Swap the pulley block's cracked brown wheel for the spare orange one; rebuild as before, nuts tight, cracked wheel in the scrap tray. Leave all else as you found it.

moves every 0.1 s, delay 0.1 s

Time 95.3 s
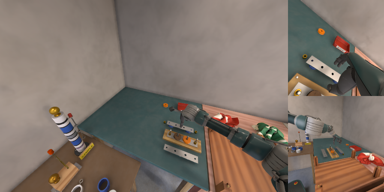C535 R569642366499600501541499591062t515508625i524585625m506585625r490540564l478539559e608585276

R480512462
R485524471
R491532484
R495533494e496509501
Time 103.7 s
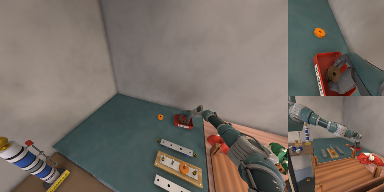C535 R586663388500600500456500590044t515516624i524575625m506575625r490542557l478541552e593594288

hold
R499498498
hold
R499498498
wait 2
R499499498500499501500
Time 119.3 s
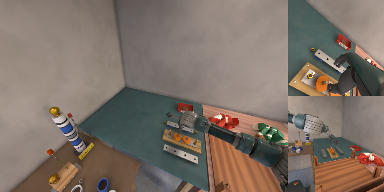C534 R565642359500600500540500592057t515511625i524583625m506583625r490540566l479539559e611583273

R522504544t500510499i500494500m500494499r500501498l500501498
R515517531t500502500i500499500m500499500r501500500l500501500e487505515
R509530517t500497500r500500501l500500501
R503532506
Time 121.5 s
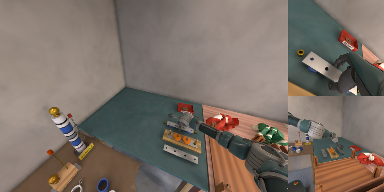C535 R574664375500600500541500591047t515516624i523577625m506578625r490540566l479539560e601592281

Rt500504500i500495500m500495500
Rt500504500i500495500m500495500
Rt500501500i500499500m500499500
Rt501511498i500495499m500496499r500500498l500500498
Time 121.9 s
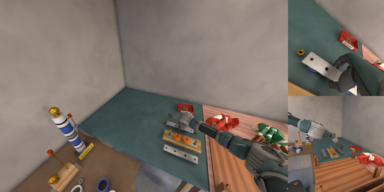C535 R574664375500600500541500591039t515518625i524572626m506572626r490540566l479539560e601592281

Rt502523495i499491498m500491497r500500497l501500497
Rt502530491i499486496m500487495
Rt502528492r500500497l501501497
R499496499t502529491i498484496m499485495r500500497
R499492499l501500498
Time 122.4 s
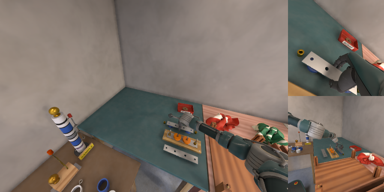C535 R574664375500600500541500591036t515521624i524572625m506572625r490540563l479539557e601592281

R499482499500500499500r500500497l500500498
R499472499l500500498e505487502
R499460500
R499455497r500501497l500501498
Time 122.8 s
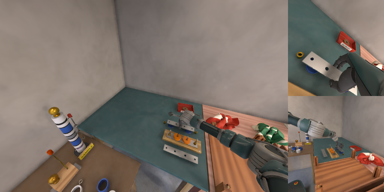C535 R574658375500600500541500591035t515521624i523572625m506572625r490540560l479540554e602589281

R496462483
R493475468
R491487458r500501499l500501498
R491495455
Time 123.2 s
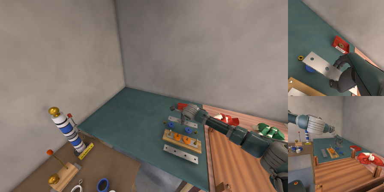C535 R573643369500600500541499591035t515521624i523572625m506572625r490541557l478541552e608583276

R491500457e514493479
R492501463r499501499
R494506474
R496510484
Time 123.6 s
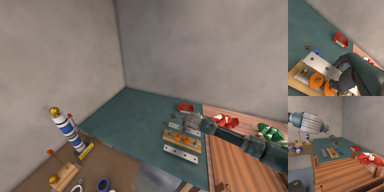C534 R569642352501600501541499591035t515521624i523572625m506572625r490542557l478542551e614581268

R497508493
R498503497
hold
hold
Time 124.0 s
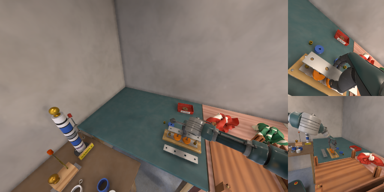C535 R568645348500600500541500591035t515521624i523572625m505572625r489542556l478542551e615582266

R499500499499499501500
R500501499
R500502499500499501500
R499504499
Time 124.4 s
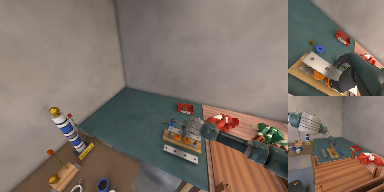C535 R568646348499600499540501592035t515521624i523572625m505572625r489542556l478542551e615582266

R499504499
R499504499
R499504499
R499504499
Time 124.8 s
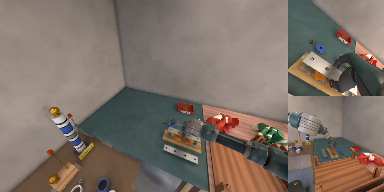C535 R568648348499600499540501592035t515521624i523572625m505572625r489542556l478542551e615582265

R499504499
R499504499
R499504499
R499504499
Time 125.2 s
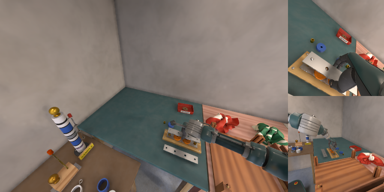C535 R568650348499600499540501592035t515521624i523572625m505572625r489542556l478542551e615583266

hold
R499500499
hold
hold
R499507499
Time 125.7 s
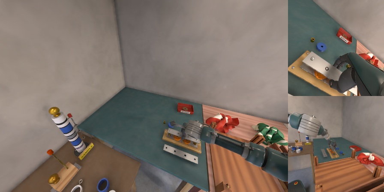C535 R568651348499600499540501592035t515521624i523572625m505572625r489542556l478542551e614584266

R498515499
R498517499
R499512499
R499505499
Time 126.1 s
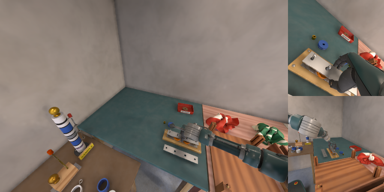C535 R568657348499600499540501592035t515521624i523572625m505572625r489542556l478542551e613586266

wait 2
R499500499
Rt501522495i499488498m500489497
Rt500507499i500496499m500496499
Rt500499500i500501500m500501500
Rt500499500i500501500m500501500
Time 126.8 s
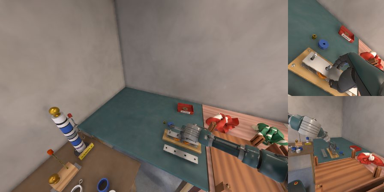C534 R568658348499600499540501592036t515521624i523572626m506572625r489542556l478542551e613586266

Rt500499500i500502500m500502500
R499499499t500498500i500502500m500502500
R499498499t500494500i500506500m500506500r500499501l500499501
R499492499t500492500i500508500m500508500r501497503
R499485499t500495500i500506500m500506500r500498506l500499504
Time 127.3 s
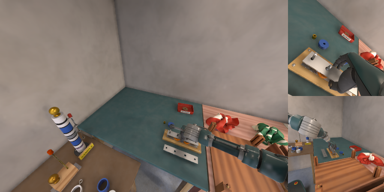C534 R568658348499600499540501592044t515517625i523576626m506576625r489542556l478542551e613586266

R499479499m501503500r500499505l501499503
R499476500l501499506
R498473503r500500502e502490502
R494473509t500504500i500497500m500497500r500500504l501499505e499490508
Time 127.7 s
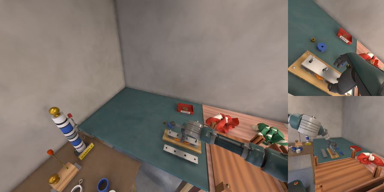C534 R568650348499600499540501592055t515512625i523581626m506582625r490540562l478540555e614584266

R486481523t500510500i500492500m500491500
R478492536500501499500t500501500i500498500m500498500
R473498544t501508499i500496499m500496499r500501500l500500499
R473499546t500501500i500497500m500498500r500500501l500501500
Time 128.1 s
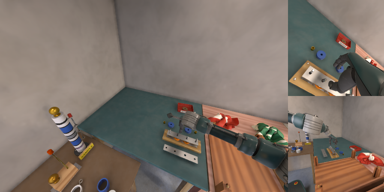C534 R563643357499600499540501592043t515518625i523576626m506576625r490540566l479539560e610583274

R474499544501500500500t500504500i500495500m500495500l500501500
R474499543t500503500i500496500m500496500r500500501l500500501e465504534
R474503543i500499500m500499500e462503533
R476509540t501514497i500494499m500494498r500501498l500500498e461506529
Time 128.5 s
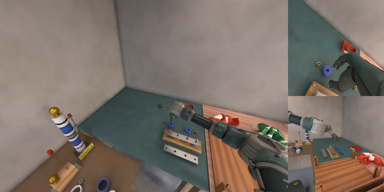C535 R553642376499600499541501591037t515521624i523572625m506572625r490540566l479540560e596587289

R484523526t500501500i500498500m500498500r500500499l500500499e470511518
R493533511t500505499i500497499m500497499e481514507
R499534501t499495501i500501500m500501501r500500501
R500526498r500500501l501500501
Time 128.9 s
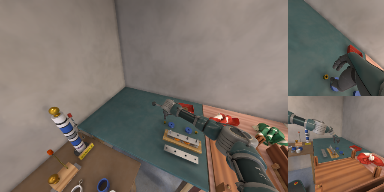C535 R546651388500600499541501591027t515527624i523569625m506569625r490540565l478539559e584590297

R499514498i500501501
R499505499
hold
hold
